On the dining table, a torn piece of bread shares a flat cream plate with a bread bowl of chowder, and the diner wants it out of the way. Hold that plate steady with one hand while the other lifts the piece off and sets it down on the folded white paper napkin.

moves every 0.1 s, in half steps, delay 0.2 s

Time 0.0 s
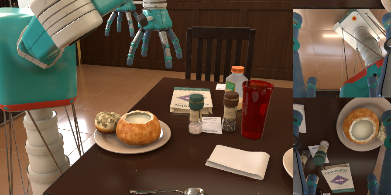C522 R509547436501600500458501591126t500427623i572500623m500572623r428500623e469513377 L482543528500600500543500410126t500573623i573500623m500427623r427500623e451505590

R499498498 L499498498
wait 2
R498498501e499490498 L498498501e500496503
Re496482498 Le501490504
Re495478496 Le501488504
R497500500e495478496 L499500498e502490503
Re495474496 L499500498e502486503
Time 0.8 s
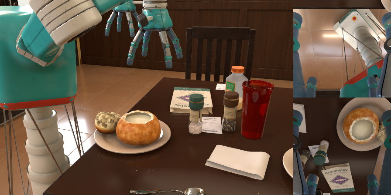C522 R509547436501600500458501591126t500427623i572500623m500572623r428500623e469511377 L482543528500600500543500410126t500573623i573500623m500427623r427500623e451503591

Re495468496 Le501484504
Re495464496 Le501482504
Re495462496 Le501482504
Re496462498 Le501480504
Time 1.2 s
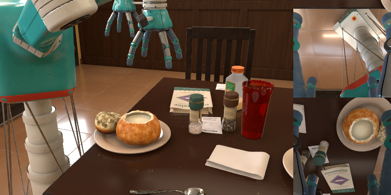C522 R509547436500600500458501591126t500427623i572500623m500572623r428500623e468505376 L482544528500600500543500410126t500573623i573500623m500427623r427500623e451500591

Re497462500 Le502482503
Re499462498 Le502482503
Re500458500 Le502480503
Re498454501 Le501478502
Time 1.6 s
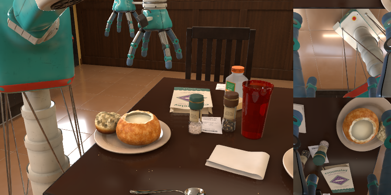C522 R509547436500600500457501591126t500427623i572500623m500572623r428500623e467497376 L482544528500600500543500410126t500573623i573500623m500427623r427500623e451496592

Re500456503 Le501482502
Re502460503 L500496500e501484502
Re504460502 Le501482502
Re505460504 Le501482502
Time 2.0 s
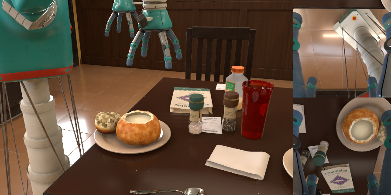C522 R509547436500600500457501590126t500427623i572500623m500572623r428500623e467487376 L482544528500600500542500409126t500573623i573500623m500427623r427500623e451491592

Re504464505 Le501486502
R497496500e502472503 Le500488500
Re502480503 L497496500e500492500
Le500492500
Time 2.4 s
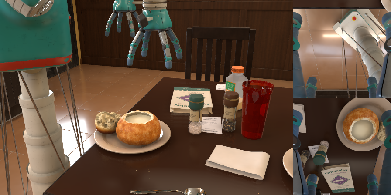C522 R509547436501600500457501590126t500427623i572500623m500572623r428500623e468478377 L483544528500600500543500410126t500573623i573500623m500427623r427500623e452488592

hold
hold
L500496500
hold
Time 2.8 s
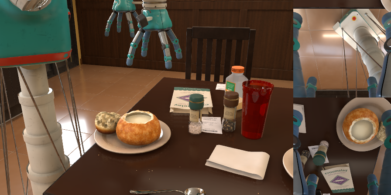C522 R509547436500600500457501590126t500427623i572500623m500572623r428500623e468475378 L482544528500600500542500409126t500573623i573500623m500427623r427500623e452486592

hold
hold
hold
hold
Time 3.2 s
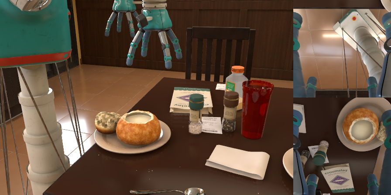C522 R509547436500600500457501590126t500427623i572500623m500572623r428500623e468475378 L482543528500600500542500409126t500573623i573500623m500427623r427500623e452486592

hold
hold
R498498501
hold
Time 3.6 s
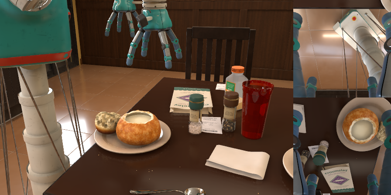C522 R509547436500600500457500590126t500427623i572500623m500572623r428500623e468475378 L483543528500600500542500409126t500573623i573500623m500427623r427500623e452486592

Re502492503
hold
hold
R498498501e500502500
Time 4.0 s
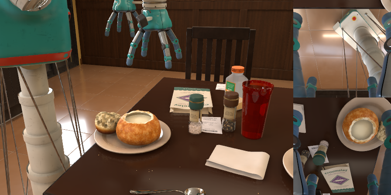C522 R509547436500600500457500590126t500427623i572500623m500572623r428500623e469475378 L483543528500600500543500409126t500573623i573500623m500427623r427500623e452486592

Re500500500
Re500500500 Lt500499500i499500500m500501500r501500500
R489504498501500502500 L500502490496490501500t500491500i491500500m500509500r509500500
R478514494502500503500e496558474 L502512479491478504500t500488500i488500500m500512500r512500500
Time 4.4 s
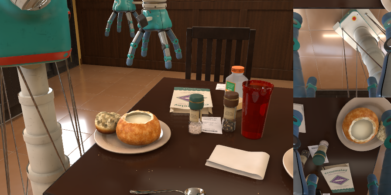C522 R509547436500600500457500590126t500427623i572500623m500572623r428500623e469474378 L482543528500600500542500409126t500573623i573500623m500427623r427500623e452486592

R466522490502502503500e489590464 L504524465487470507500t500489500i489500500m500511500r511500500
R450538499504502505500e488614459 L506534454486468508500t500491500i489500500m500511500r511500500
R434550511504500509500e491598470 L506544451486468508500t500494500i489500500m500511500r511500500
R435548520503500508500 L508548453486468508500t500495500i489500500m500511500r511500500
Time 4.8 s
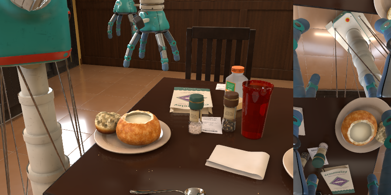C522 R506548434500600500459500591126t500427623i572500623m500572623r428500623e467479375 L483546523498600494555496416110t500562623i562500623m500438623r438500623e453489591

R445540520503502508500 L504550458485468506500t500495500i489500500m500511500r511500500
R452536525507502513500 L503550460485468506500t500494500i489500500m500511500r511500500
R454536528507502517500e518520504 L505556462486468508500t500493500i489500500m500511500r511500500
R457534533508502519500 L504558465487466507500t500492500i488500500m500512500r512500500
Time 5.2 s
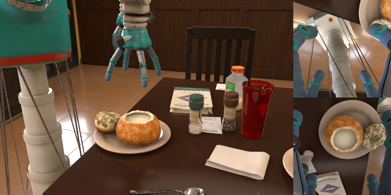C522 R493559437494600502460496592126t500427623i572500623m500572623r428500623e466492371 L485557513495598482574492433091t500555624i550500623m500450623r450500623e454498586

R459534539510502517500 L504556468486466505500t500491500i488500500m500512500r512500500
R462534543509502516500 L502558469485468506500t500491500i488500500m500512500r512500500
R463532544506502515500 L502558469485468506500t500489500i488500500m500512500r512500500
R464532543504502512500 L502560469486468508500t500488500i494500500m500506500r506500500
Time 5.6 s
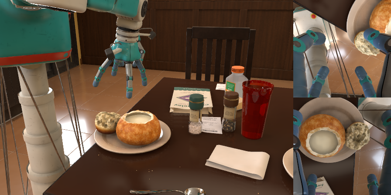C522 R483567444481598509463485592126t500427623i572500623m500572623r428500623e469502372 L486570505496596471589490455069t500546624i537500624m500463624r463500624e454508583

R466534545503502508500 L503560470486468508500t500487500i495500500m500505500r505500500
R467536546502502503500 L502558469485468506500t500497499i496500499m500504499r504500499
R470536547500502500500 L503558470486468505500t500491497i484500495m500516495r516500495
R473538544498502497500 L505558469487468507500t500495500i499500500m500501500r501500500
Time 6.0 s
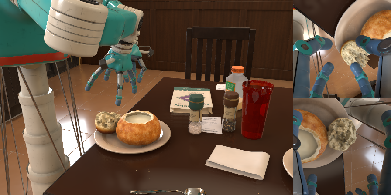C522 R476575454473595513467478592126t500427623i572500623m500572623r428500623e473519377 L487584498499592460597492479046t500532624i527500624m500473624r473500624e452520580

R475540538495502494500 L505554469486468508500t500490498i489500496m500511496r511500496
R481538528496504491500 L503546473485468506500t500483494i482500490m500518490r518500490
R487530519495504489500 L502534479486468505500t500501500i505500501m500495501r495500501
R491522511496502491500 L502524486487468507500
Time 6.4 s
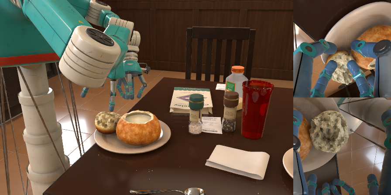C522 R470585463475596511468480593126t500427623i572500623m500572623r428500623e476535385 L488597491505587451600496504031t500524622i520500622m500480622r480500622e448530576

R496512505498500494500 L500512490489476505500t500510504
R498504501 Lt500504502
hold
L500498500500500500500
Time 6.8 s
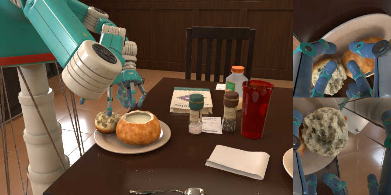C522 R468590466481598509468485594126t500427623i572500623m500572623r428500623e475542389 L489603487513582444597502525032t500524622i522500622m500478622r478500622e445537575

hold
hold
hold
L499496498
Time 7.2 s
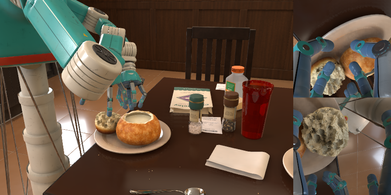C522 R468590466481598509468485594126t500427623i572500623m500572623r428500623e475542389 L489603487513582444596502526036t500525623i525500623m500475623r475500623e445537575

R499496498 L499494498
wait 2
L498498501
L497510502
L492528503
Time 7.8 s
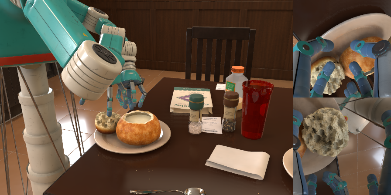C522 R468590466481598509468485594126t500427623i572500623m500572623r428500623e475542389 L489603487513582444596502526036t500525623i525500623m500475623r475500623e445537575

L491536501
L496534498
L498524497
L498510497502498499500t500499500
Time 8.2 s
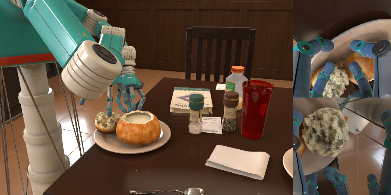C522 R468590466481598509468485594126t500427623i572500623m500572623r428500623e475542389 L488608487513582444596502526036t500525623i525500623m500475623r475500623e444540574

L498504497t500496500i496500500m500504500r504500500
hold
Lt500496500i496500500m500504500r504500500
Lt500496500i496500500m500504500r504500500
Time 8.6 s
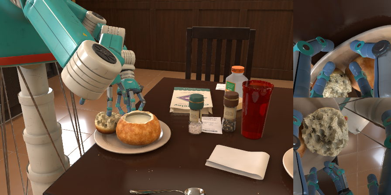C522 R468590466481598509468485594126t500427623i572500623m500572623r428500623e475542389 L488611487515582445596501527035t500524623i524500623m500476623r476500623e443541572

Lt500496500i496500500m500504500r504500500
Lt500496500i496500500m500504500r504500500
L495502496t500496500i496500500m500504500r504500500
R499506498496502495500 Lt500495500i496500500m500504500r504500500
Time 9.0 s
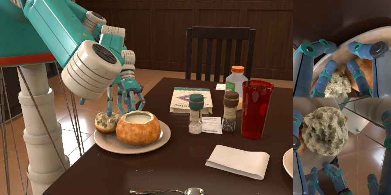C522 R468590466481598509468485594126t500427623i572500623m500572623r428500623e475542389 L488611487515582445596501527027t500521623i520500623m500481623r481500623e443541572

R498528494492502481500 Li496500500m500504500r504500500
R497544492487500472500 L495500496t500495500i495500500m500505500r505500500
R498540494487500472500 Lt500495500i495500500m500505500r505500500
R500530497487500475500 L495500496t500494500i500500499m500505500r505500500
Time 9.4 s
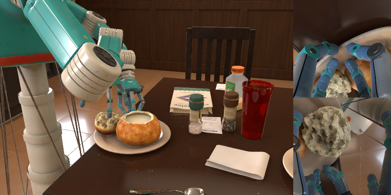C522 R468593465487599506468490594126t500427623i572500623m500572623r428500623e474544390 L488611487515582445596501527019t500518623i516500623m500485623r485500623e443541572

R500526497487500475500 Lt500493499i501500499m500505500r505500500
R499524498491500477500t500506500i494500500m500494500r506500500 L494500495t500493499m500505500r505500500
R500524497495500486500t500512500i488500500m500488500r512500500 Lt500492499m500505500r505500500
R502522496 L494500495t500493499m500506500r506500500
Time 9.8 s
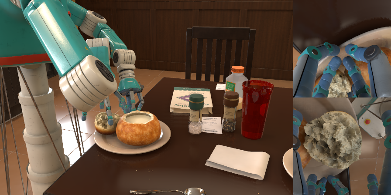C522 R469601464507600496468506594126t500427623i572500623m500572623r428500623e471551395 L488611487515582445596501527012t500515624i514500623m500490623r490500623e443541573

R503514498t500509499i490500499m500490499r510500499 Lt500493499
R503506498t500506500i489500500m500489500r511500500 L494500495t500493499
R503502498t500506500i491500500m500491500r509500500 L494500495t500495498i497500499m500506497r507500497
R503498498t500506500i495500500m500495500r505500500 L494500495t500494497i494500498m500510495r510500495
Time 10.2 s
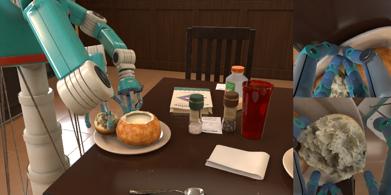C522 R469606464513599494468510594107t500439623i560500623m500560623r440500623e470553395 L488610487515582445596501527003t500510624i515500623m500493625r493500625e443540573

R505498496t500507500i497500500m500497500r503500500 Lt500494496i494500498
Rt500499500i495500500m500495500r506500500 L499496498
R502498499t500503501i488500500m500488500r513500500 L499496498
Rt500508500i482500498m500482498r519500498 L500498497m500509496r510500496
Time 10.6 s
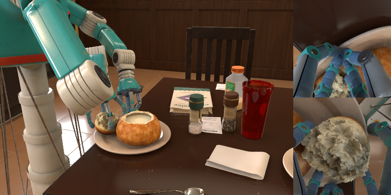C522 R470607463513599494468510594093t500446623i552500623m500552623r447500623e470553395 L488611487514582445596501527000t500507624i513500622m500494625r493500625e443541572

Rt500510500i483500498m500483498r518500498 L500500497
Rt500511500i483500498m500485498r517500498
R499490498t500510499i485500498m500487498r516500498
R497476500i488500499m500491499r512500499
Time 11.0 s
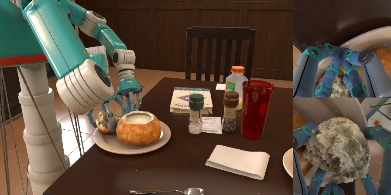C522 R471606463513599494468510594079t500449623i543500623m500541623r456500623e470553395 L488611487514582445596502527000t500507623i512500622m500494625r493500626e443541572

R498468501503500508500t500506499i492500499m500493499r509500499 L499500496r510500495
R498466501508500519500m500495499r507500499e517474485
R497464500512500523500t500503500i494500500m500496500r506500500e518464480
R497464500513500525500t500503500i495500500m500497500r505500500
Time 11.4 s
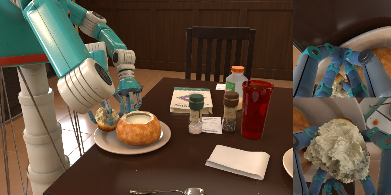C522 R470603463511599495468508594071t500453623i539500623m500538623r460500623e471551394 L488611487514582445596502527000t500507623i512500622m500494625r493500626e443541572

R497462500512500526500t500502500i496500500m500497500
R496458501512500526500m500497499r505500499
R496456501513500525500i496500499
R497456500513500525500m500497499
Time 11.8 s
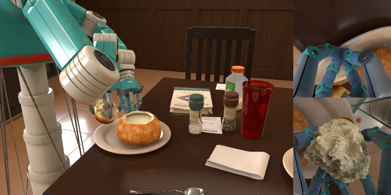C522 R469595464492600504468494594074t500452623i541500624m500539623r458500624e474544390 L488611487514582445596502527000t500507623i512500622m500494625r493500626e443541572

R497452500513500525500t500502500m500497500
R496446501512500523500r505500500
R496458501507500517500m500497500
Ri496500500 L499500498
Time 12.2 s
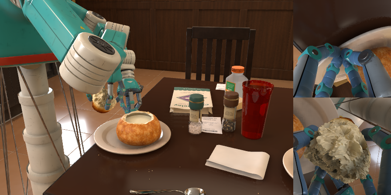C522 R468585464473596513470479593075t500452623i542500623m500540623r458500623e475536386 L488611487514582445596502527000t500507623i512500622m500494625r493500626e443541572

hold
hold
R523488494498500494500m500497500
R548478488493500487500
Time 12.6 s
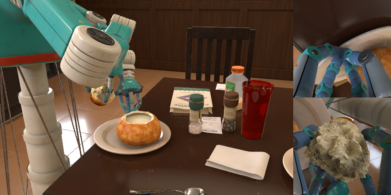C522 R467580465466593516472474592076t500451623i542500623m500541623r457500624e476533384 L488611487514582445596502527000t500507623i512500622m500494625r493500626e443541572

R572472480492498486500
R590472474494498485500
R598476468494500485500
R599480466492500486500
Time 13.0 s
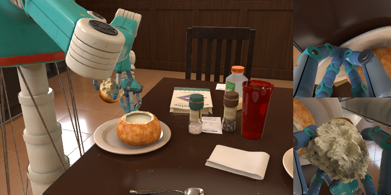C522 R477577462473595513470479593077t500451623i543500624m500541624r457500624e479529384 L488611487514582445596502527000t500507623i512500622m500494625r493500626e443541573

R597482464492500486500
R596486462492500486500
R597490460493500483500
R597494460493500483500
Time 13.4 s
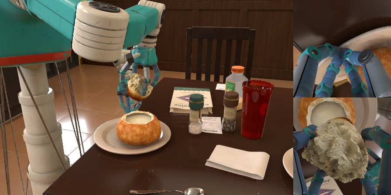C522 R499572455483598508468487594077t500451623i543500624m500541624r457500624e482521384 L488611487514582445596502527000t500507623i512500622m500494625r493500626e443541573

R597498457494500485500
R596504455492500486500
R593508455491500484500
R590514454493500483500
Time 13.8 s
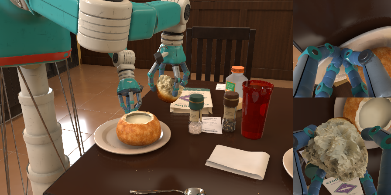C522 R521571446495600503467496594077t500451623i543500624m500541624r457500624e484517384 L488611487514582445596502527000t500507623i512500622m500494625r493500626e443541572

R589522453494500485500
R588530451494500485500
R582540450493500483500
R574552452493500483500
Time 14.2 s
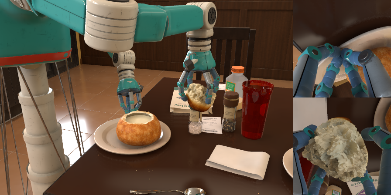C522 R542575436506600497467505594077t500451623i543500624m500541624r457500624e487518387 L488611487514582445596502527000t500507623i512500622m500494625r493500626e443541572

R560566454491500484500
R548578460491500484500
R531580471494500485500
R516574481494500485500
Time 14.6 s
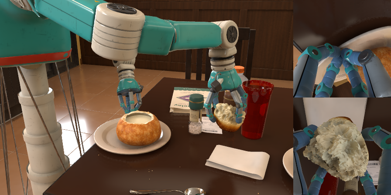C522 R559586425517598491468514594077t500451623i543500624m500541624r457500624e489524392 L488611487514582445596502527000t500507623i512500622m500494625r493500626e443541573

R506560488
R501546494499500496500
R500532497
R499520498
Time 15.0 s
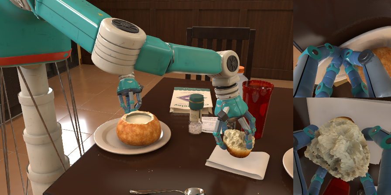C522 R564602420526596487469521593077t500451623i543500624m500541624r457500624e489532395 L488611487514582445596502527000t500507623i512500622m500494625r493500626e443541573

R499512498
R497508500
R498506501
hold
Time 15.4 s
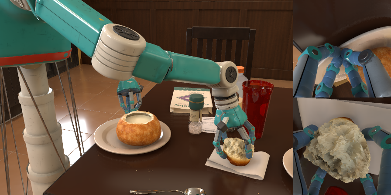C522 R564608420527596487469521593077t500451623i543500624m500541624r457500624e488534397 L488611487514582445596502527000t500507623i512500622m500494625r493500626e443541572

L499502498
hold
Rr504500499
Rt500498500i501500500m500503500r499500500
Rt500491501i513500501m500514501r487500501 L499500498
